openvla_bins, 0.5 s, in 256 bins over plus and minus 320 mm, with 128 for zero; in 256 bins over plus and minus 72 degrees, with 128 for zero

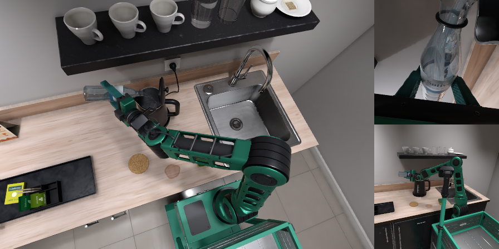R -330 -140 785, -71 -61 34, -14 59 79, 60. Camera 970, 10 -37 -92

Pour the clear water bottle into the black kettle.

128 128 127 128 125 129 108
